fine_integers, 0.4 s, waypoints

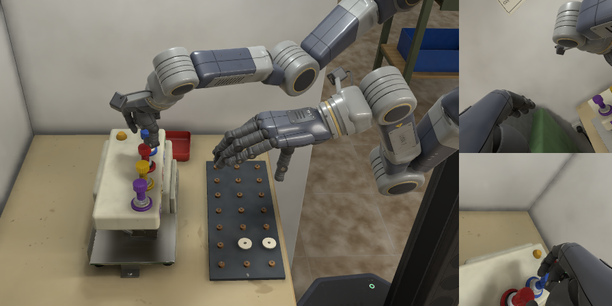R 649 -55 1017, 0 0 -100, 52 -86 0, 21, tips 16 22 106, 17 72 108, 6 43 74, -10 40 66, -21 39 59. L 467 192 1137, 47 0 -88, -88 -1 -47, 96, tips 15 12 123, 21 -106 124, 4 -106 125, -13 -107 122, -28 -104 102. Base. Camera 610 819 1661, -13 -78 -62, -99 14 4
64869,-5506,101667,30261,8435,-4,2133,1623,2159,10620,1663,7236,10764,617,4347,7396,-1005,3983,6588,-2138,3916,5930,46690,19186,113746,-19540,19403,-4858,9600,1505,1200,12308,2109,-10567,12423,401,-10620,12530,-1254,-10689,12155,-2814,-10437,10222,0,0,0

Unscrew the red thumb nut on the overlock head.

64373,-5342,101368,30257,8437,-6,2101,1597,2111,10632,1637,7272,10784,588,4353,7397,-1019,4003,6667,-2129,3843,5944,46707,19184,113734,-19562,19366,-4889,9600,1505,1200,12308,2110,-10566,12423,401,-10620,12530,-1254,-10689,12154,-2814,-10437,10222,-60,40,3
